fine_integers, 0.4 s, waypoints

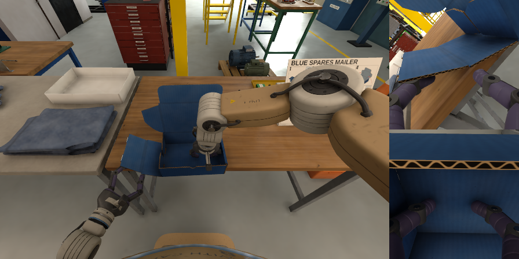R 432 -37 20, 26 0 -96, -2 100 0, 43, tips 0 -31 147, 0 29 147. L 345 220 40, 94 -25 -22, -33 -68 -66, 46, tips 0 32 146, 0 -31 146. Base. Head 0 49. Camera 93 3 567, 66 0 -75, 0 -100 0
43210,-3709,2000,-303,28749,-16,4292,0,-3084,14723,0,2868,14722,34492,21996,4044,-19770,10726,-17399,4616,0,3153,14610,0,-3123,14649,0,0,0,6,8505

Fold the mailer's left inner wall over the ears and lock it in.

42975,-4084,525,-271,28882,3,5016,0,-3317,14833,0,3215,14939,34673,21252,5589,-17301,13780,-15980,4549,0,3139,14648,0,-3074,14695,-7,-7,0,2,8511
